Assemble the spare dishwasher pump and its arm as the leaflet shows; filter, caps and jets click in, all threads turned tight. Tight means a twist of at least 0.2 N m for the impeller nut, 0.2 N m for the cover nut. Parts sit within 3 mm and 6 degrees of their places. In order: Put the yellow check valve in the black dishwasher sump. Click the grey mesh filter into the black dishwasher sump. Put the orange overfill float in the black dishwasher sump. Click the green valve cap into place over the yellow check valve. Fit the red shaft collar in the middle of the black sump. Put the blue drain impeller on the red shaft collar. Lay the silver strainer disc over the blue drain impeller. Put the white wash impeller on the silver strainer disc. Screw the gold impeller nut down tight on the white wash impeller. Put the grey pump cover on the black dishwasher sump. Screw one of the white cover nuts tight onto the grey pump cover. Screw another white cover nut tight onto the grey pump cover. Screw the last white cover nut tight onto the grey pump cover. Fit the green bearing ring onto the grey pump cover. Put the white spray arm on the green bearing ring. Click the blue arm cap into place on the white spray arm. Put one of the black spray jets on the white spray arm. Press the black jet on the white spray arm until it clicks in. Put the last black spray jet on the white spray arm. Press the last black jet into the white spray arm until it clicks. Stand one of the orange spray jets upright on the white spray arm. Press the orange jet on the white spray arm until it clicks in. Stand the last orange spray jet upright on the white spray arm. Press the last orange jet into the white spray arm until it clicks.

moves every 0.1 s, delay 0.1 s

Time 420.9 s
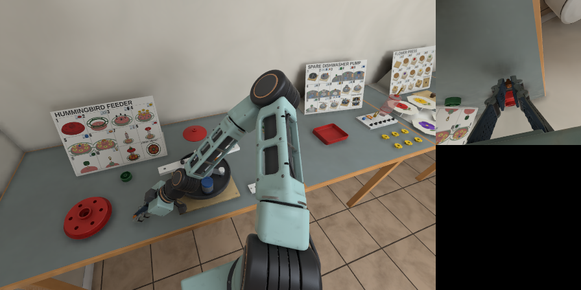C545 R429667326430571494509500400014e538555347

R500507500501500500500e499507503
R500507500e499506503
R500507500e498505502
R500506500500500499500e499505502
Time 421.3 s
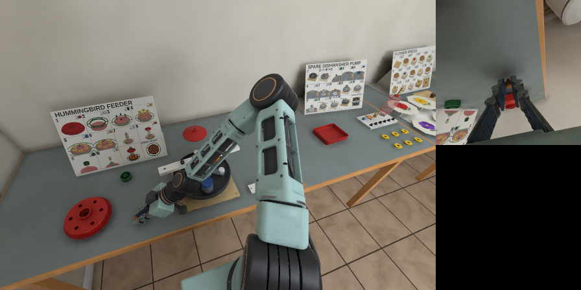C545 R430670326430571494509501400014e538558348

R500503500e499502501
Re499500500
hold
hold
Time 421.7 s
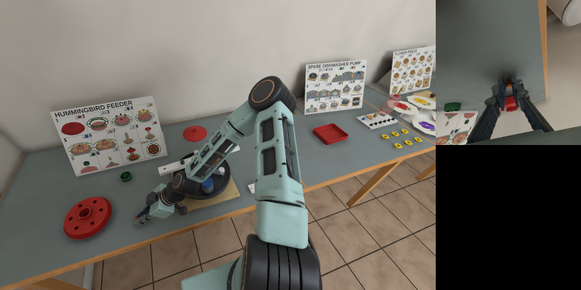C545 R430671326430571494509501400014e537559348

R500501500
R500502500
hold
hold
hold
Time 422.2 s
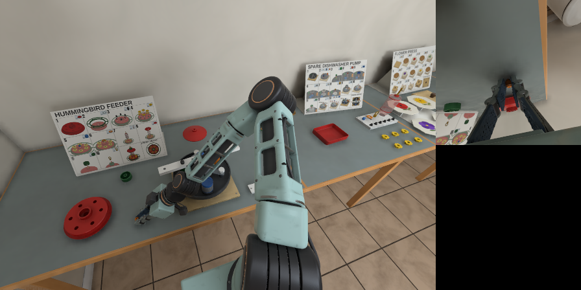C545 R429671326430571494509501400014e537559349

R500501500500501500516
hold
R500500500500500500500
hold
hold
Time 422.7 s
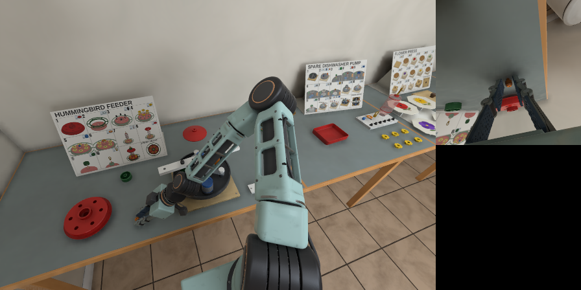C545 R430671327430571495508501400030e537559349

hold
R501500500
R505497500
R509492501
R511487501
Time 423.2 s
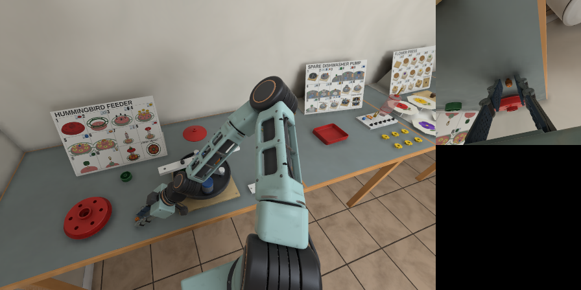C545 R431671326430571495508501400031e539559348

R512484501
R507478501500503496500
R501473501500505492500
R496480499500507489500
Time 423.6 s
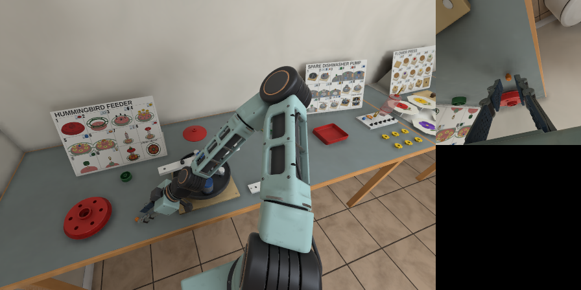C545 R435663327431573496506501400031e541549343

R494489500500509486500
R494494500500510485500
R493494500500511485500
R494495500500509487500
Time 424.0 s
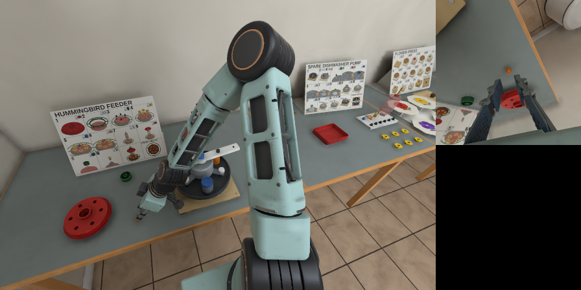C545 R433657327446584503494500400031e519525329

R495497500499507490500
R496498501499507491500
R496499501499507491500
R496499500499506491500
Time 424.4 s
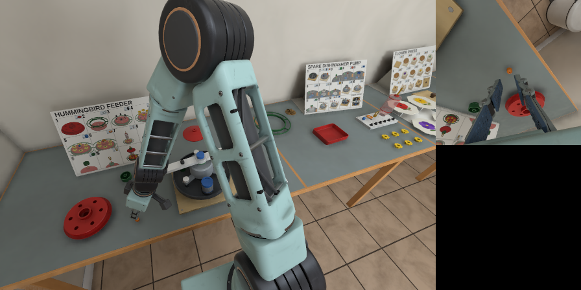C545 R431655327461592507481500402031e497514309

R496499500499506491500
R495499500498507490500
R494503499496510486500e462511464
R492506499494514481500e457520470
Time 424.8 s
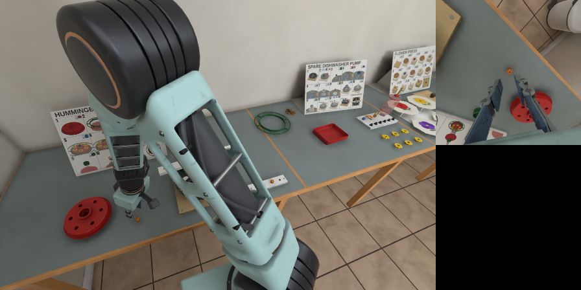C545 R428654327474596507472499404031e481513292

R492508500495514481500e458525478
R495512500497510487500e470523490
R498513500498505493500e481517498
R500508500499502498500
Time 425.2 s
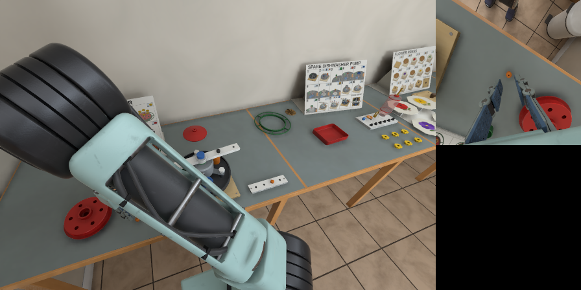C545 R425658326499600501455500411031e466522283

hold
hold
hold
R499506499
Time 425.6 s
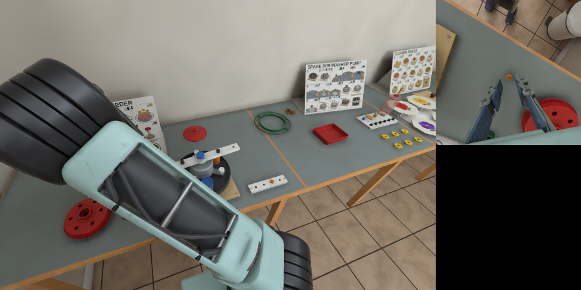C545 R425660326501600500453500412031e463524283

R499512499
R499516499
R500516500500500501500
R500514500
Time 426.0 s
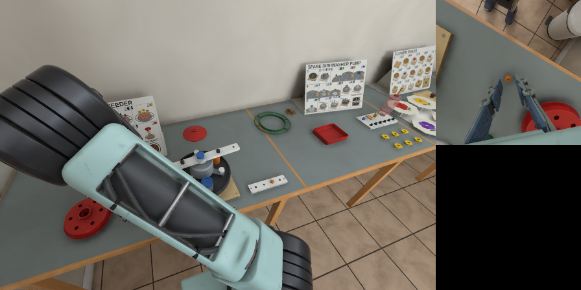C545 R425664326501600500453500412031e461526284

R501512500
R500507500
hold
hold
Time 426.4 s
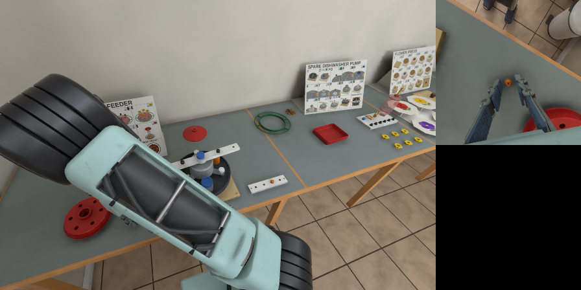C545 R425669326500600500453500412031e460529287

R500500500500500500469
hold
hold
hold
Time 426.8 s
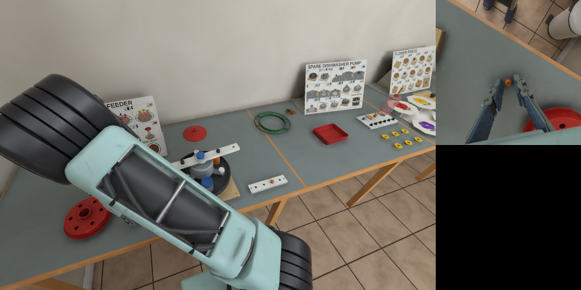C545 R425669326500600500453500412019e460529287

hold
hold
R500498500
R500491500
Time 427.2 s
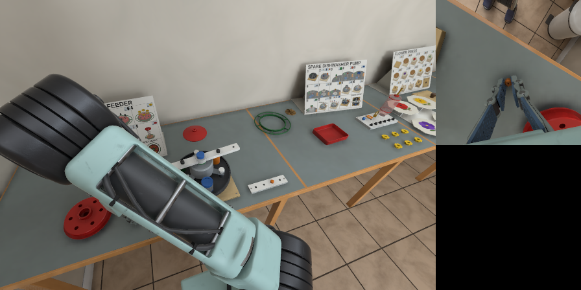C545 R425669326500600500453500412014e460529287

R501482500500499500500
R503470503500498500500
R505461507500496500500
R510458512500493499500
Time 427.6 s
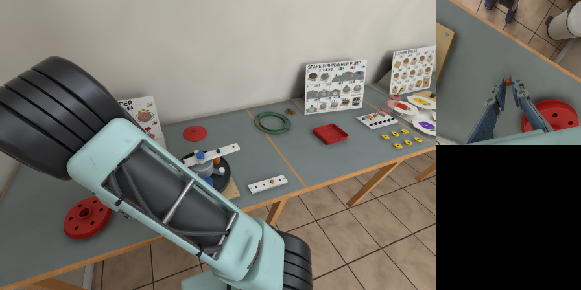C545 R426659327499600500455500411014e464524285

R514458518500491499500e523480498
R517460522499488500500e524482502
R519463525499486500500
R522465529500485499500
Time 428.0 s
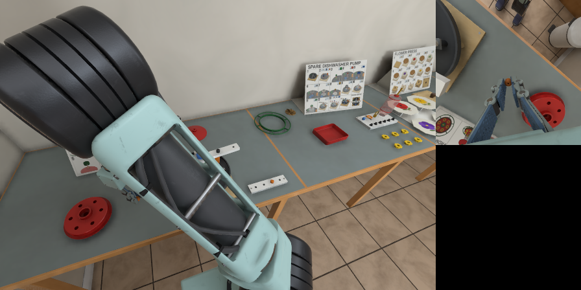C545 R432641335499600500470500405014e475515284

R524468530500484499500
R525470531500483500500
R525472532500483500500
R523479530500484500500
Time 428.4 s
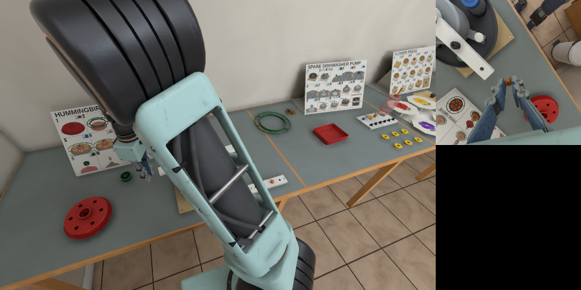C545 R443627348499600500494500400014e485509287

R519488526500486499500
R513499518500491499500
R507507509500495500500
R503506503
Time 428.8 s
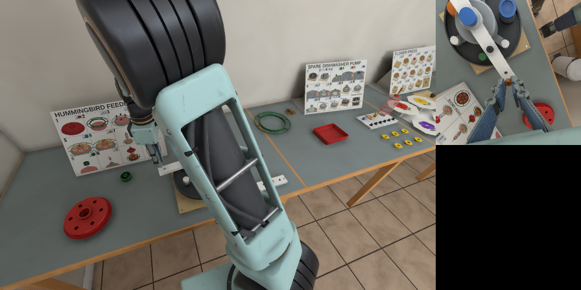C545 R451623357500600499511499401014e490509292

hold
R500500500
hold
hold
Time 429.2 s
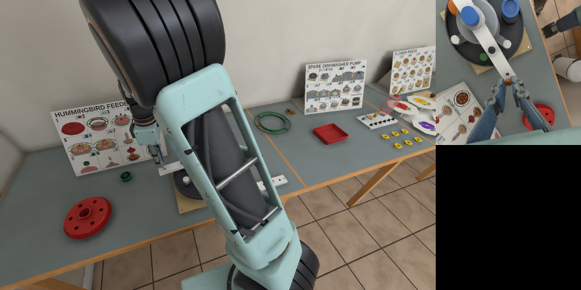C545 R451624358499600500513500401014e490509293

hold
R502505499
R503509499
R502511499
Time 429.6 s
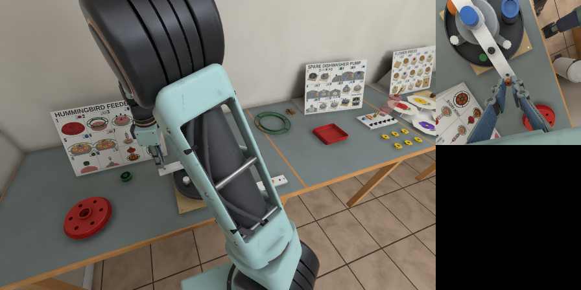C545 R452626357500600500513500401014e489509293

R501509499
R501508500
R501507500
R501505500
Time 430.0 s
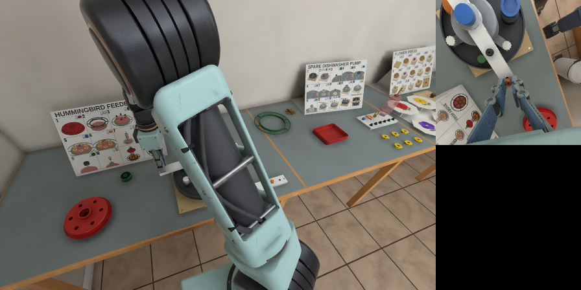C545 R452630357499600500513500401014e488510294

R502502501
R503501501
R503501501
hold
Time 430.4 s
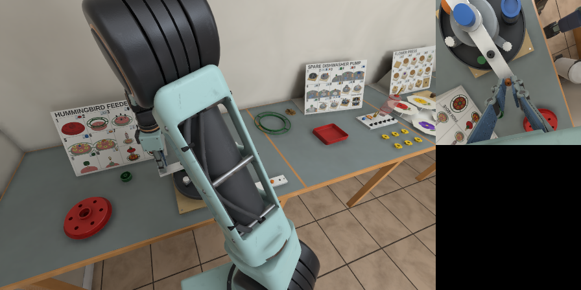C545 R453631357499600500513500401014e488510295

hold
R501499502
R501498503
R500499504
R500500504
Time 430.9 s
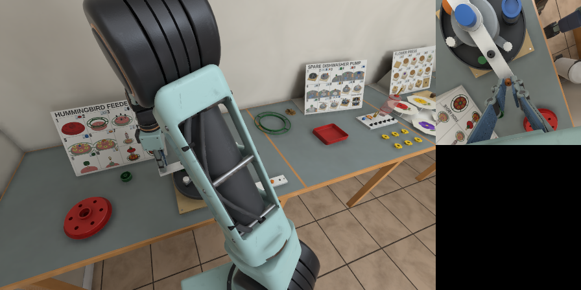C545 R453630358499600500513500401014e489510295

R500500505
R499499505
R500499505
R500499504
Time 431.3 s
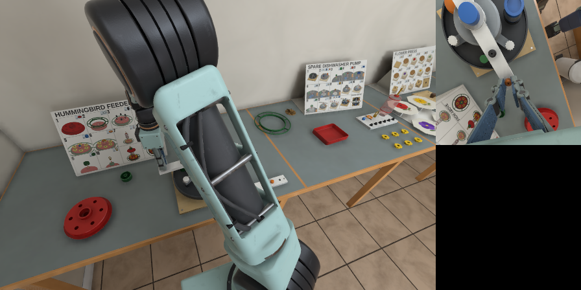C545 R452630360499600499513500401014e488511296

hold
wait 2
R501499501
R502499501
R502499501
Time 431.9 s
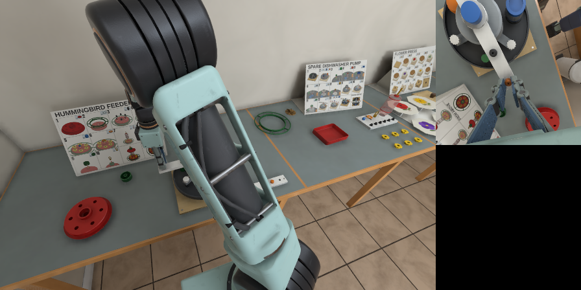C545 R452630360499600499513500401014e488511297

hold
hold
R502500501501500499531
hold
hold
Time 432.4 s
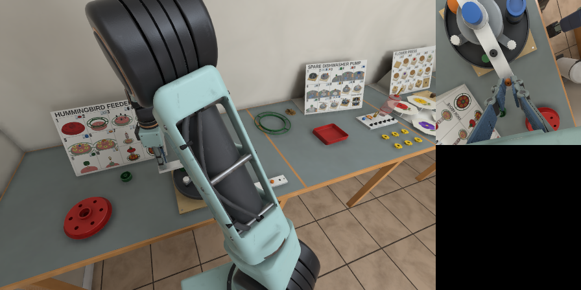C545 R453629361500600500513500401018e488511296

hold
hold
hold
Re493502496
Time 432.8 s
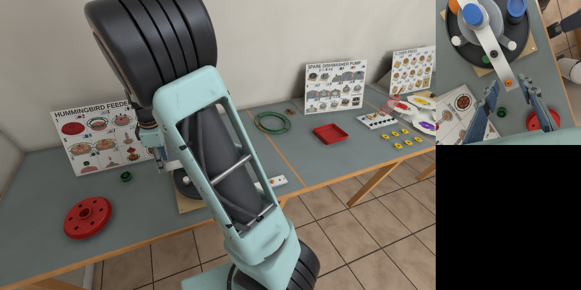C545 R453629361500600500513500401046e488511296

Re486504491
Re482505488
Re481506487
R500500500e481507487
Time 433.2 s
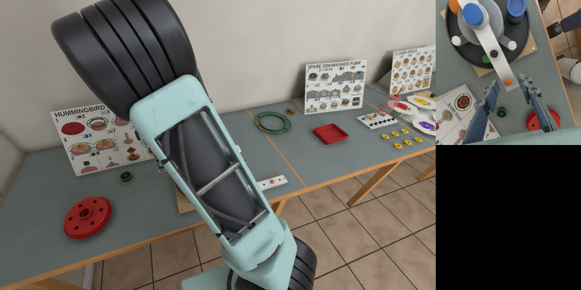C545 R453629361500600500513500401046e483512293

Re480509487
Re479510487
Re478512487
Re478513487
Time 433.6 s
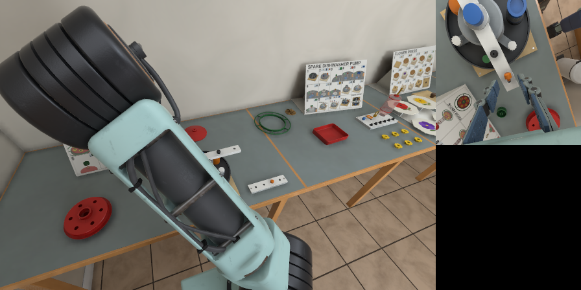C545 R453629361500600500513500401046e474516287

Re477515487
R500497500e482513489
R500491501e493505492
R500487499502500500500
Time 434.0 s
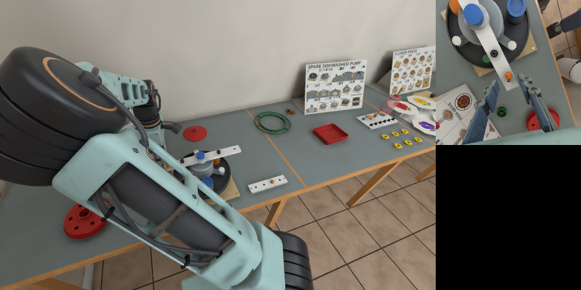C545 R453628361500600500513500401046e466522282

R501487497507500501500
R501492494513500502500
R500497492516500502500
R500500492517500502500
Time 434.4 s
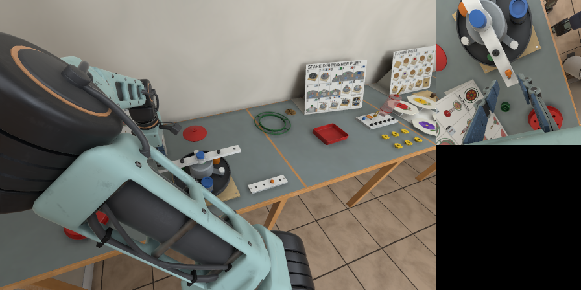C545 R453624359498599513513514402046e469517274

R501502493518500502500e509492461
R502502493518500502500
R501503492519500502500
R501503493518500502500
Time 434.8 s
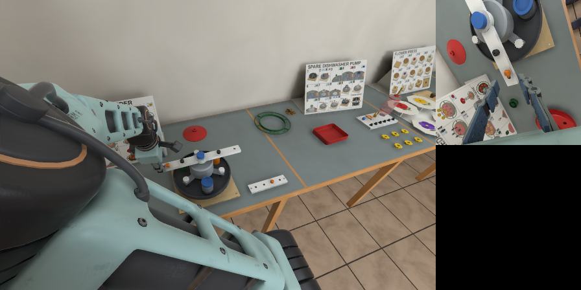C545 R453625356494592540512540409046e473513258

R501504494518500502500
R501505494518500502500
R501505494518500502500
R501505494518500503500
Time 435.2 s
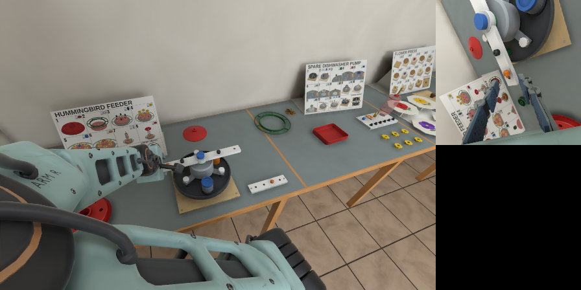C545 R453627353492577563510563423046e475514246

R501505495518500503500
R501506495518500502500
R501506496518500502500
R500506496518500503500e472538477
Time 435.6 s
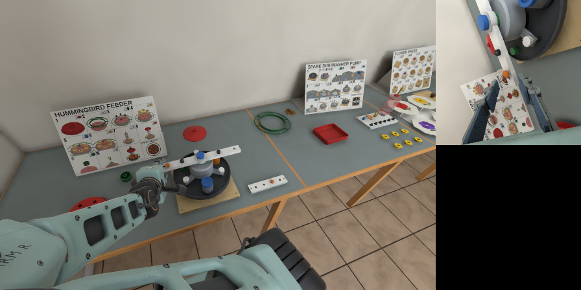C545 R454629350490557582507582444046e469520238

R501507497518500503500e471546474
R500507497518500502500e473555471
R500507497518500502500e476558473
R500508498518500503500e479555482
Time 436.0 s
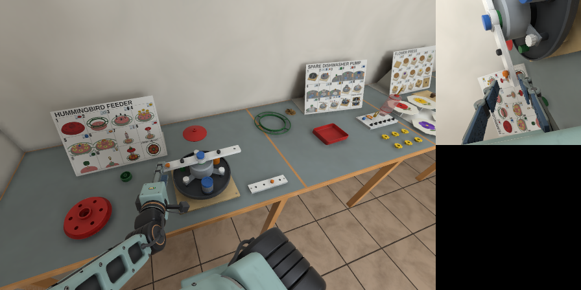C545 R454632349488532594504595469046e457540227

R501508499518500503500e482555488
R500508499516500502500
R500506499514500502500
R501505499510500501500
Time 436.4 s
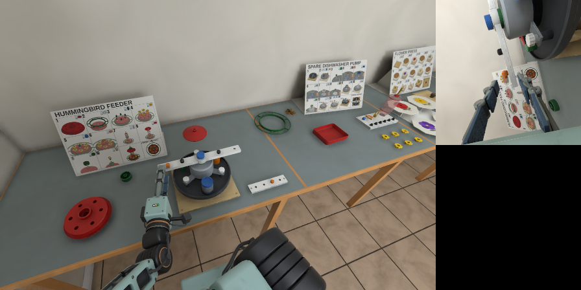C545 R454635348487506599500600494046e449565220

hold
R500500500501500500500
hold
hold
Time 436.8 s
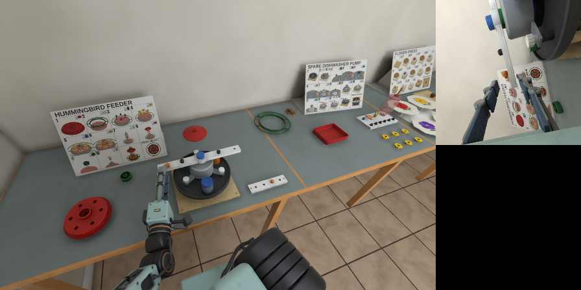C545 R454636348488499599500600501046e448574219

Re497494507
R500501500e491483522
Re487475536
Re487472543
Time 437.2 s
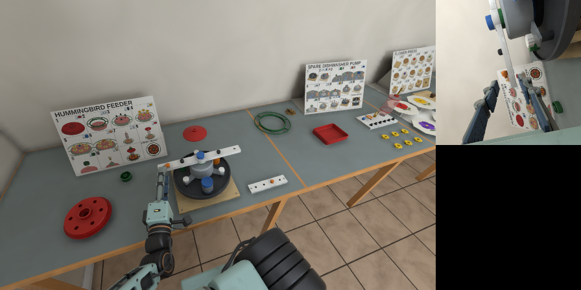C545 R454636348488499599500600501046e446571223

Re489474545
Re492479543
R500501500e494481544
Re496484545
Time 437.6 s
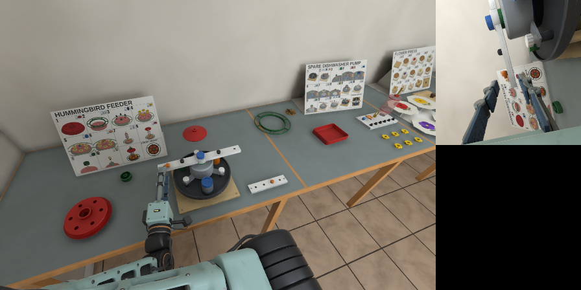C545 R454636348488499599500600501046e442560242

Re498486545
Re500488544
Re502490545
R499500499500499500500e504491554
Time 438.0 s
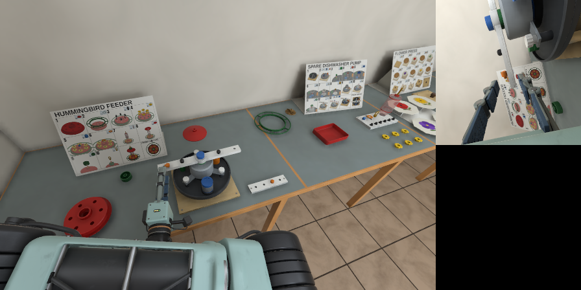C545 R454636348488499599500600501046e441554259

Re507489571
Re509495555
Re509501545
R500501500e510502545
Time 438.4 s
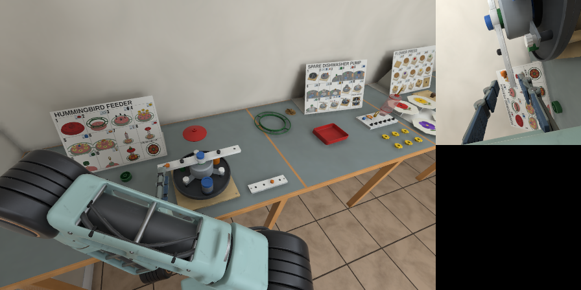C545 R454636348488499599500600500046e444551281

Re511505543
R500501500e513507543
R500500499500499500500e515508540
R500498500496500500500e516493525
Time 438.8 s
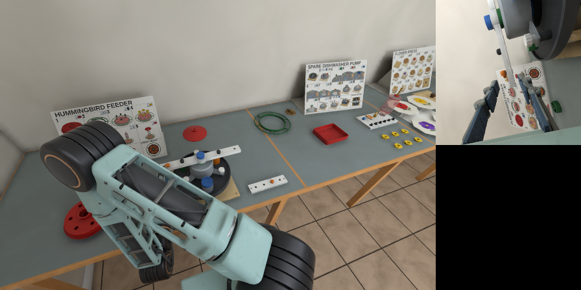C545 R454636347488500599500600500046e450553299

R500495501490500499500e518469503
R500492499485499497500e525450492
R500491498482500497500
R501490499481500497500
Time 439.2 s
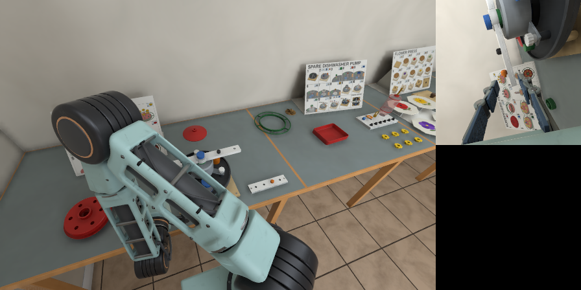C545 R454634347488516598502599484046e459541304

R500490499481500497500
R500489499481500497500
R500489500481500498500
R500489501481500498500
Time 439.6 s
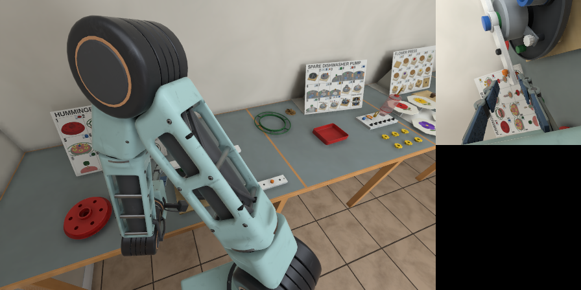C545 R454629347489544589506590457046e480517299

R500489501481500497500
R499488502480500497500
R499488503480500497500
R499489504481501497500
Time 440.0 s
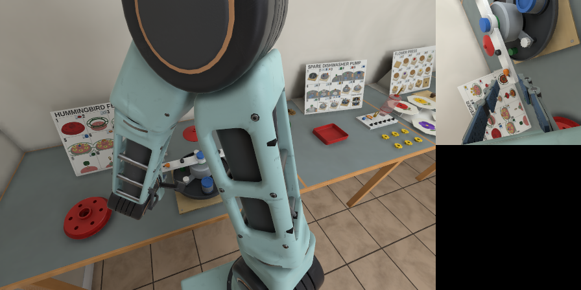C545 R454624348492568573509574433046e502503287

R498489505482503497500
R498490506484507498500
R501493505488512497500
R503497503491515495500e494506519
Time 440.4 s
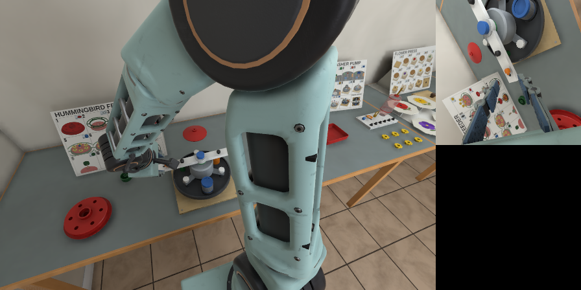C545 R454619351499584555504555416046e510499282

R503499502493517495500
R503499503494518496500
R503499502495518496500
R504499502495519496500
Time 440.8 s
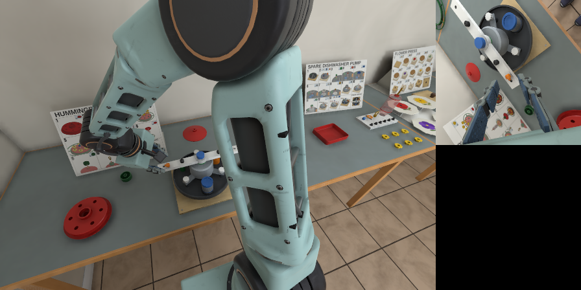C545 R455618352517589543485546412046e507502290

R504499503495519497497
R503499503495518497500
R503500502495518497500
R503500502495518497500
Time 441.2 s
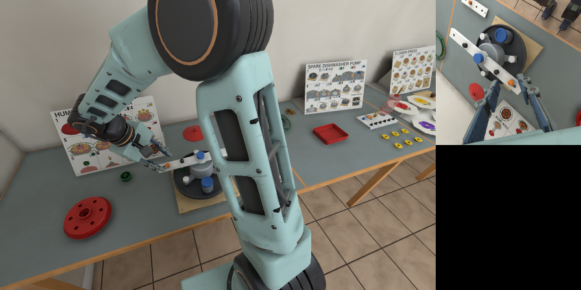C545 R457618352531590529463540416043e502507299

R503500502496519497500e495515525
R503500502496519498500e501517530
R503500502495519499500e502517529
R503500502494519499500e502516526
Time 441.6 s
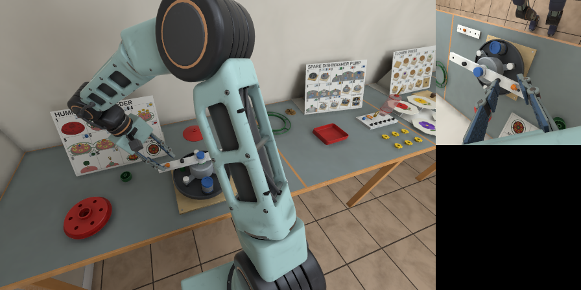C545 R458618353540591512441536428043e500513309

R502500502494519499497e503517525
R502500502495519499497e505517523
R503500502495519500500e507517522
R503499501495519500500
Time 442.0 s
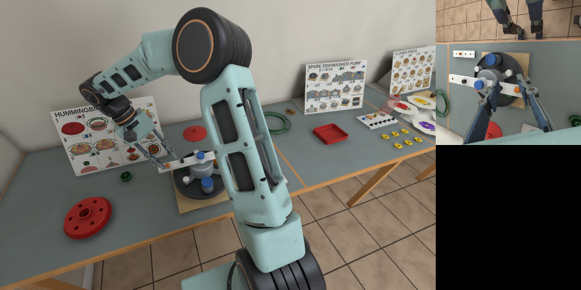C545 R459618354541591493423531445040e501520320

R502499501494519501500
R502500502494519501500e508512515
R502500502495519501500e512513517
R502500502495519502500
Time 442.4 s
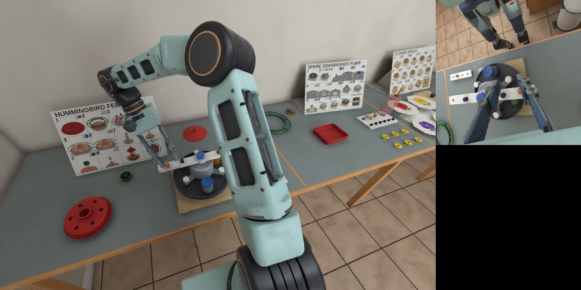C545 R460617355535590474409526467040e504526327

R502500502495519502497e517511514
R502500502495519502497e522514517
R502500502495519503500e526514516
R502499502496520503500e528514515
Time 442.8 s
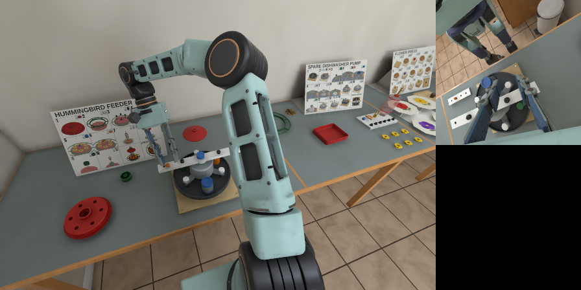C545 R461617355522588459403521493037e512531333

R502499502496520503500e531515514
R502500502496519504500e532515512
R501500502496519504500e534515510
R501500502496520504500e535515508
